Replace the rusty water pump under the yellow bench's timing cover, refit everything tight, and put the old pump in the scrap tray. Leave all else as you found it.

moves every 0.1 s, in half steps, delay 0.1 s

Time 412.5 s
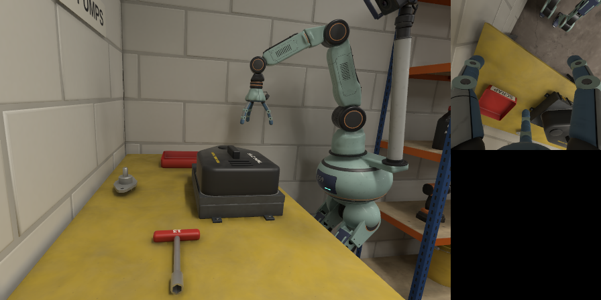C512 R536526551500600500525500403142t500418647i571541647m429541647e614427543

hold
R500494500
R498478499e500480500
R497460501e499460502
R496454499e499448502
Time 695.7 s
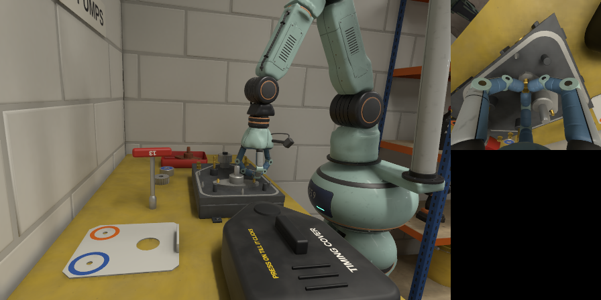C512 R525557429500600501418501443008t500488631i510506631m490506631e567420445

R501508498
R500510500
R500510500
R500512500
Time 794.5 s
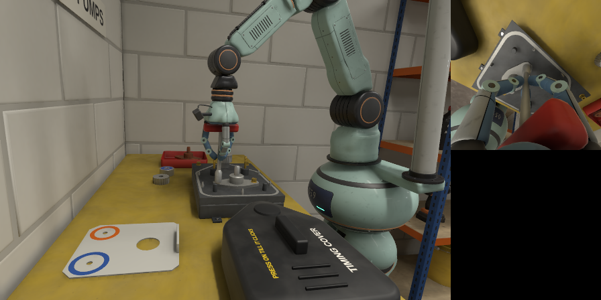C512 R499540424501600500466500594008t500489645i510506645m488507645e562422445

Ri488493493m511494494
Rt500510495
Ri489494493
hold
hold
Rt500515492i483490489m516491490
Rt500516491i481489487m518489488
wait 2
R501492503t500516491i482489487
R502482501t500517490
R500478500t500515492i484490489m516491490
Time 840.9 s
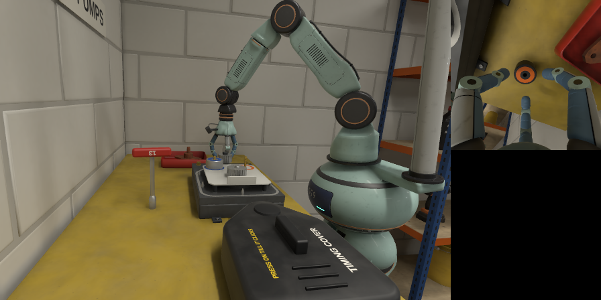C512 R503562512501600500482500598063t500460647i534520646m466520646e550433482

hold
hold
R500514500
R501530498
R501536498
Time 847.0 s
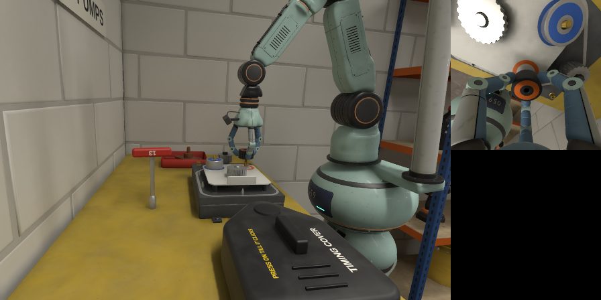C512 R520544452501600504482496598042t500473645i525515645m474515646e575416454

R500520500
R500520500
R500520500
R500520500t500530484i458480470m542476468
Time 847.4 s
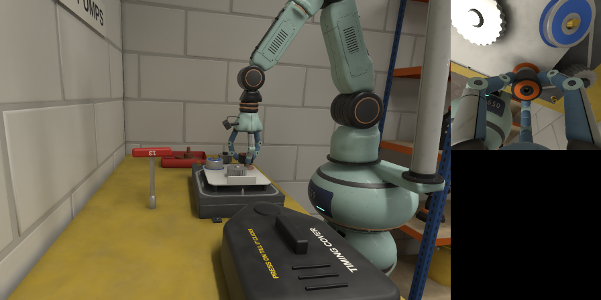C512 R520549452502600504482496598042t500473645i525515645m474515646e571417454

R500518500
R500514500
R500508500
hold
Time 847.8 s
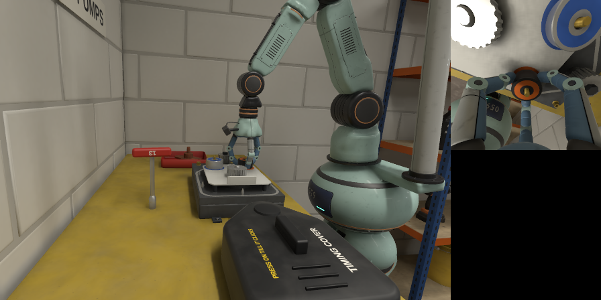C512 R520552452502600504482496598042t500473645i525516645m474516646e569418453

hold
R500500500501500498500t500516494i475489489m525486488
Rt500499500i499500500m501500500
R500500500t500498500i501501500m498501500
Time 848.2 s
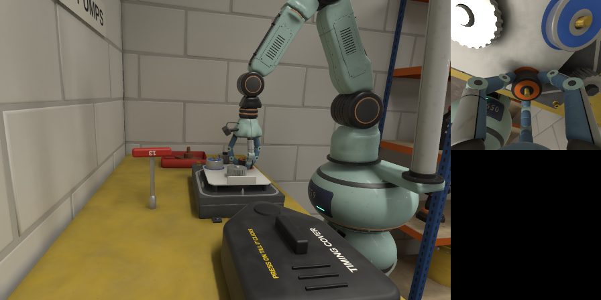C512 R520552452502600504482496598044t500472645i526516645m473516646e569418453

Rt500496500i503502500m497502500
Rt500492500i507503500m495503499
Rt500490501i508504501m494503500
Rt500493501i506502501
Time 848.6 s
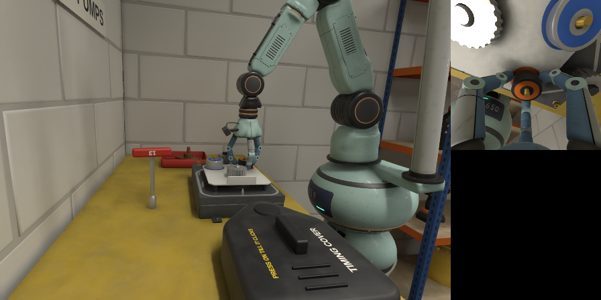C512 R520552452502600504482496598058t500464645i532519646m468519646e569418453

Rt500496501m498501501
hold
hold
R500474500
R500448500
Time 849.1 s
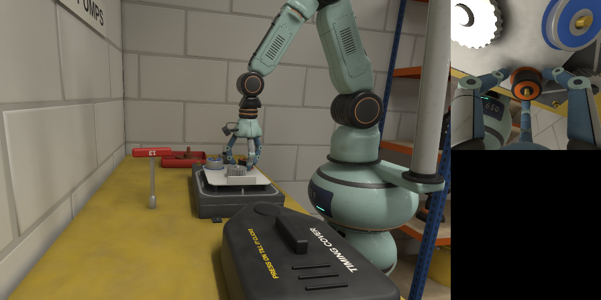C512 R520552452502600505482496598064t500460646i534520647m466520647e569418453

R502440501
R503446499
R500468500
hold
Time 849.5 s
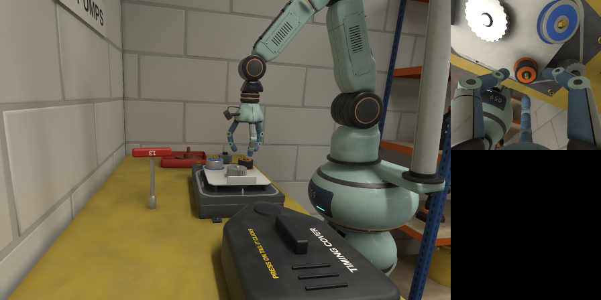C512 R521539452502600504482496598064t500460646i534520647m466520647e580414455

hold
hold
hold
Rt500493502i505503501m494503501
Rt500480504i517510503m483510503
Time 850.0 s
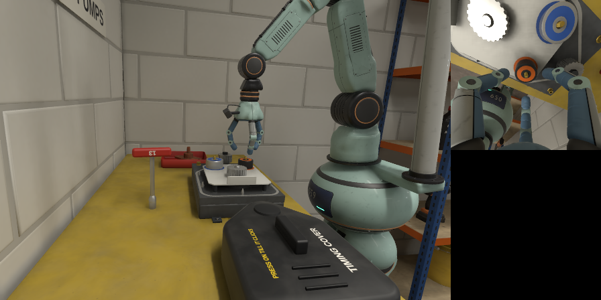C512 R521539452502600505482496598065t500459647i535520647m465520647e580414455

Rt500467502i529517502m471517502
Rt500469499i531518499m469518499
Rt500475497m478512497
Rt500487497i511506497
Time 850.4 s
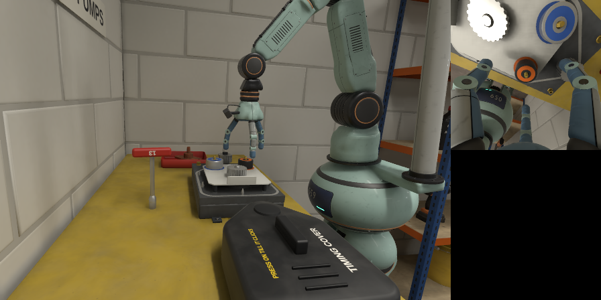C512 R521539452502600505482496598139t500423648i567539648m433539648e580414455

hold
Rm499501499
Rt500506500i497499499m501500498
Rt500513503i488493503m510495503
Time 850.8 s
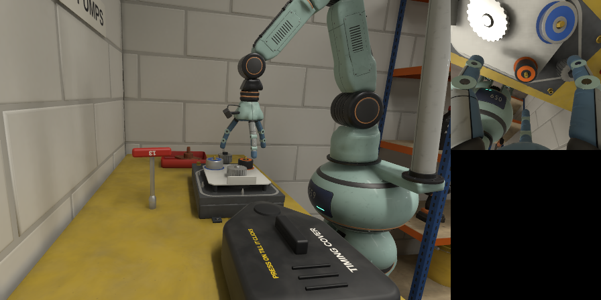C512 R521539452502600505482496598142t500419647i570540647m430541647e580414455

Rt500535507i476486506m524486506
Rt500535505i476486504m524486505
Rt500528502i476486502m524486503
Rt500516499i478487499m521488500
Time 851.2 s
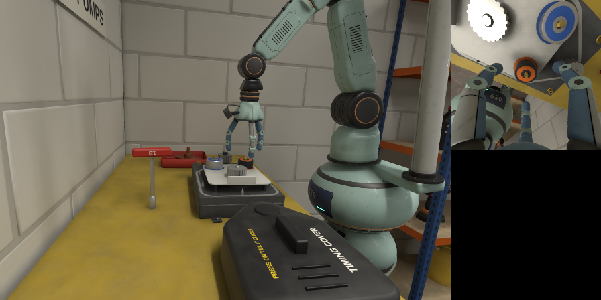C512 R521539452502600505482496598090t500452653i548528652m451528652e580414455

Rt500511497i482489497m518490498
Rt500510496i486492496m514492497
Rt500511495i490495496m510494496
Rm507496496
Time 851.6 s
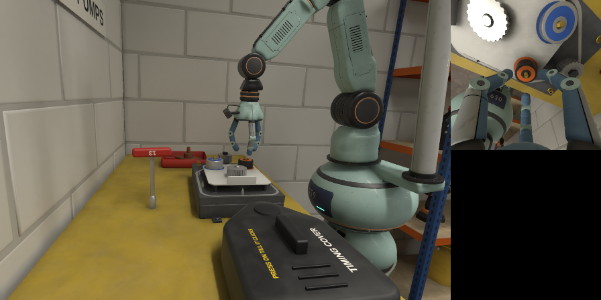C512 R521539452502600505482496598045t500469649i526515648m473516649e580414455

hold
hold
R501480503498474499500t500492495i505502486m496502486
R502462511498446499500t500495490i505502486
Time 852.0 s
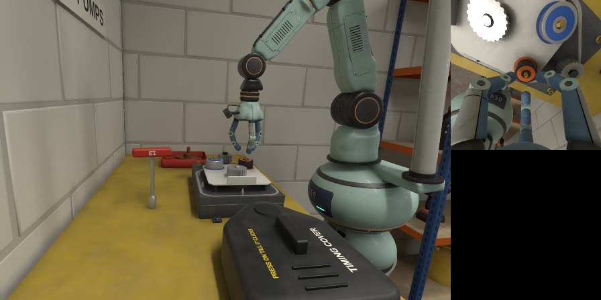C512 R520537452502600504474497596038t500472646i523513644m477513644e581414455

R505466535498424499500t500496486i505502488
R509482562498408496500t500502490i497498495m503498495
R509496582498400496500t500504495i494497499m506496499
R511506590497396498500t500504499i495498500m505497500
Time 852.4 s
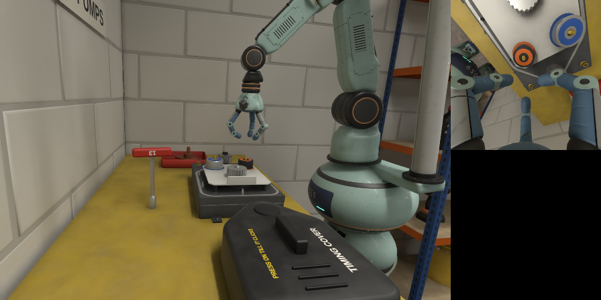C512 R522533462502600503427499568042t500470633i525514633m475514633e586412456

R512512588498396499500t500506500i496498500m504498500
R509520582501398498500t500497501i497498499m503498498
R506538562501400498500t500507495i486492492m514492491
R504556544499398497500t500504498i496498498m505497498
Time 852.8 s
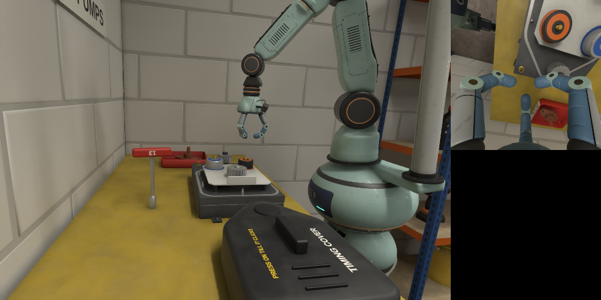C512 R524538481501600501401501488029t500473633i517510631m483510631e582413461

R502574521498398499500t500513494i489493493m512493493
R500582507500402500500t500500501i503501503m497502503
R501572503502420501500t500499502i506503504m493504504
R500554500500440500500t500496504
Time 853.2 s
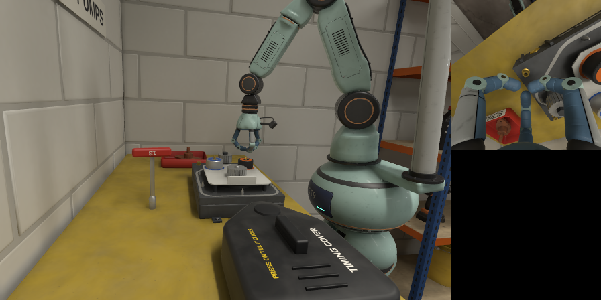C512 R525554484501600501432501426018t500480630i514507630m487507630e568419466

R501528498500466500500
R500508500
hold
hold
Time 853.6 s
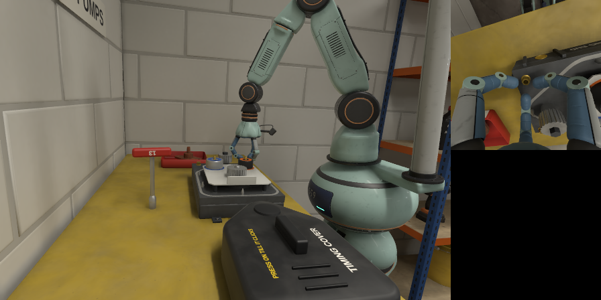C512 R525558484501600501444501417027t500478633i518510632m481511632e565420467

R503510499
R504520501
R502524501
R500520500
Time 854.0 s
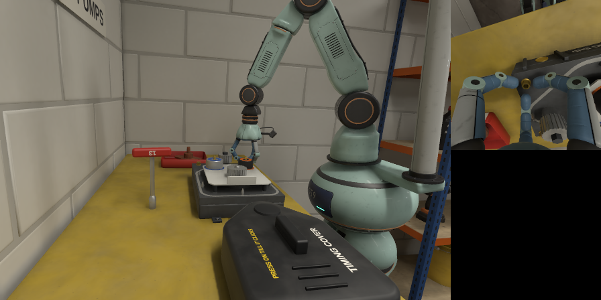C512 R525561484501600501444501417027t500478633i519510632m481511632e563422468

R500512500
hold
hold
Rt500506500i496498500m504498500
hold
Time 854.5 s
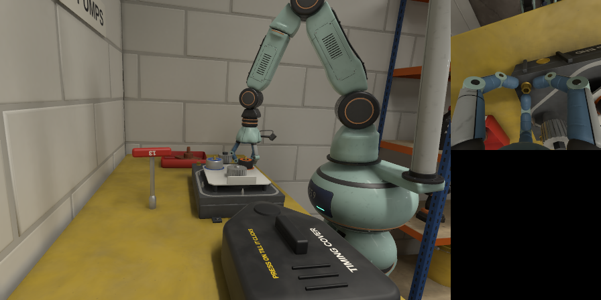C512 R525563484501600501444501417027t500478633i519510632m481511632e561423468

Ri496498500m504498500
Rt500504500i496498500m504498500
Rt500504500i496498500m504498500
Ri496498500m504498500
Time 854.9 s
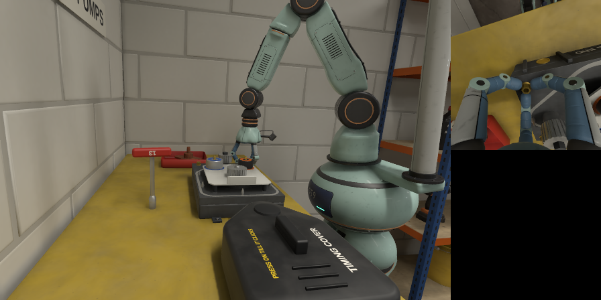C512 R525563484501600501444501417017t500484633i514508632m485509632e561423468

Rt500504500i496498500m504498500
Rt500500499i499500500m501500500
R500502500t500505496i493496495m507496495
Rt500509492i487492489m513492489
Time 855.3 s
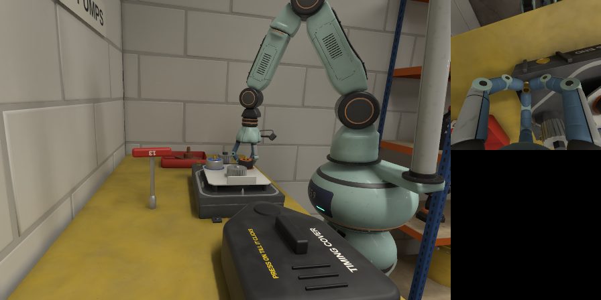C512 R525562484501600501444501417012t500487633i512507633m488507633e561422468

R500498500500498500500t500513490i483490485m517490485
R500478500500488500500
R500452500500472500500t500513491
R500418500500446500500
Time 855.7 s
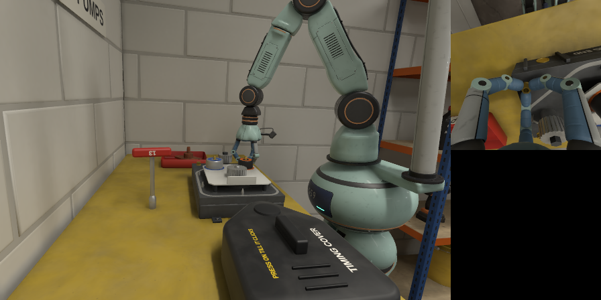C512 R525557484500600501453501412008t500489631i510506631m489506631e566420466

R499394494500422500500i484491487m516491487
R498398472500406500500
R492420444499400497500
R485452409499398497500
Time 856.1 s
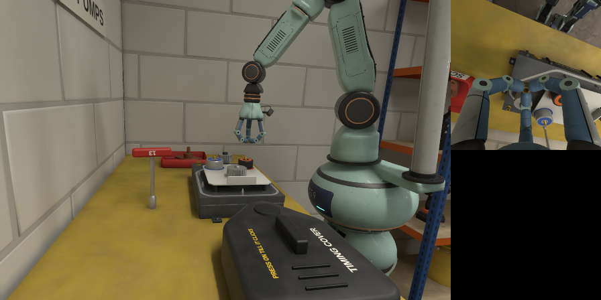C512 R524536478500600501519501402008t500489631i510506631m489506631e584413460

R482488388498402499500
R484518389498402499500
R487540406498404499500
R491552443497422501500
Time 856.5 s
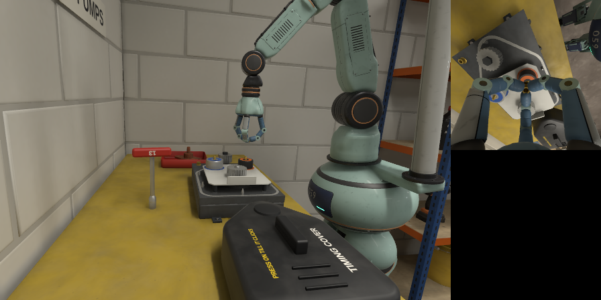C512 R521537457501600501575500434008t500489631i510506631m489506631e584413457

R496552478497448501500
R499534497497474501500
R502512501499492502500
hold
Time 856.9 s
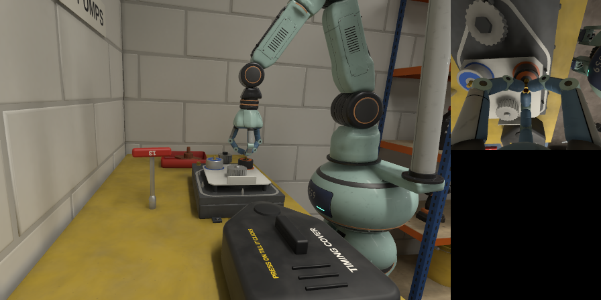C512 R520546453501600500593499462008t500489631i510506631m489506631e575416455

hold
R498504499
R497506501
R498508499
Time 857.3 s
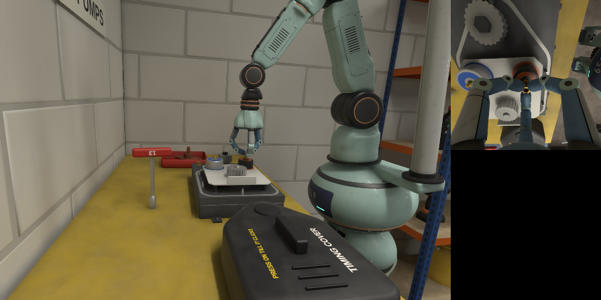C512 R520546453500600500593500462008t500489631i510506631m489506631e575416455

R500510500
R500512500
R500510500
R500506500
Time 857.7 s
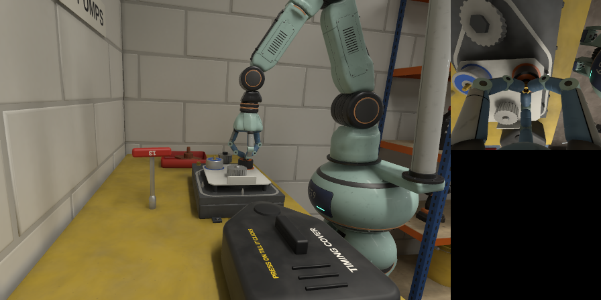C512 R520549453500600500593500462008t500489631i510506632m489506631e573417455

hold
hold
R498502499500546500500
R498502499500592500500
R498502499500610500500
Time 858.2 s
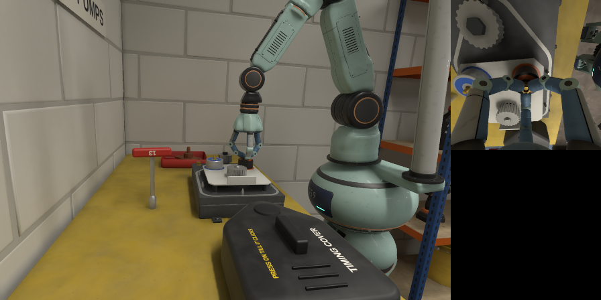C512 R520549453500600500581500442008t500489631i511506632m489506631e573417455

R498502499500610500500
R497502501500610500500
R497502501500610500500
R497502501500610500500
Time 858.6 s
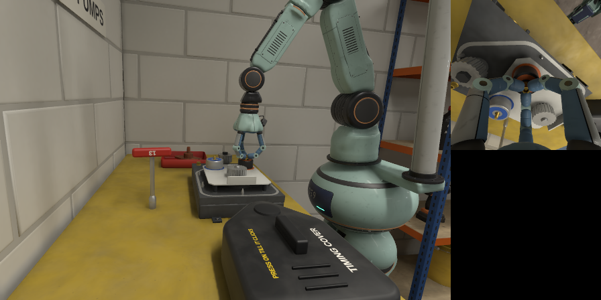C512 R521549453501600500522500403008t500489631i511506632m489506631e573417455

R497502501500610500500
R497502501500612500500
R497502501500612500500
R497502501500610500500
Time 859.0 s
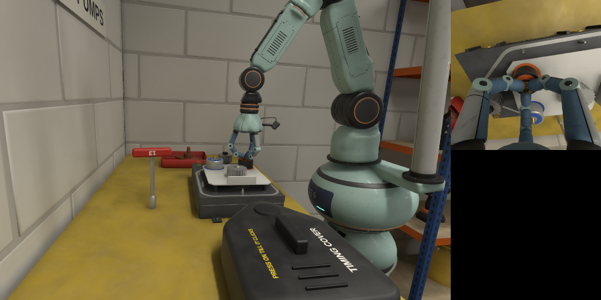C512 R521549453501600500434501425008t500489631i511506632m489506631e573417455

R497502501500610500500
R497502501500610500500
R497502501500610500500
R497502501500612500500
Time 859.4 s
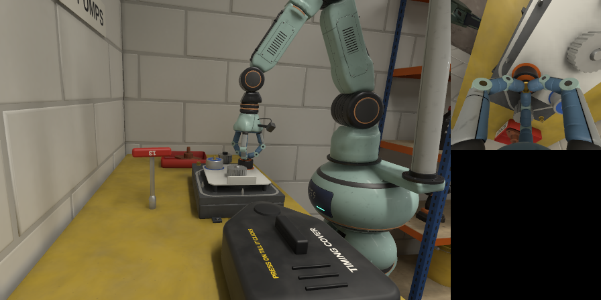C512 R521549452501600500400501498008t500489631i510506632m489506631e572417455

R497502501500610500500
R497502501500612500500
R497502501502610501500
R497502501502612501500
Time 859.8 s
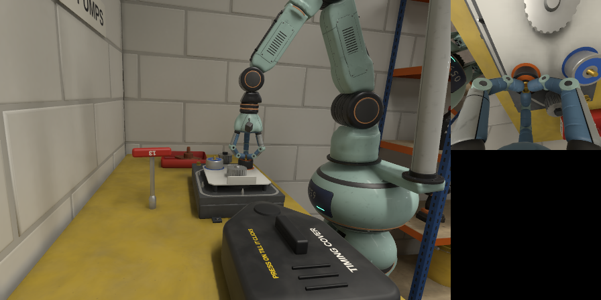C512 R521549452501600500431500572008t500489631i510506631m489506631e572417455

R497502501500612500500
R499502502499610502500
R499502502500612500500
R499502502500610500500
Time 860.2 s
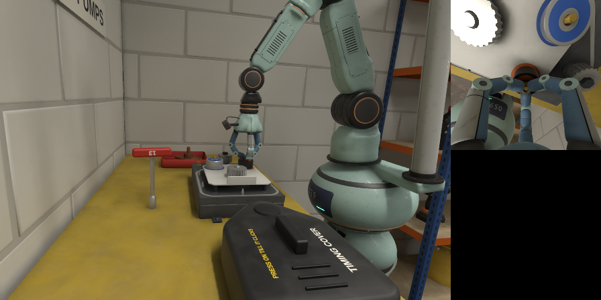C512 R521549452500600500507500600008t500489631i510506632m489506631e572417455

R499502502500610500500
R499502502500610500500
R499502502500604500500
R499502502500566500500
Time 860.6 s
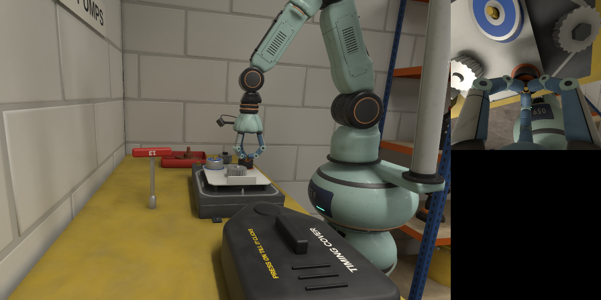C512 R520549452501600500578499563008t500489631i510506631m489506631e572417455

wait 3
Rt500506497i491495494m509495494
Rt500500499i499500500m501500500
Rt500498500i502501500m498501500
Rt500496500i504502500m496502500
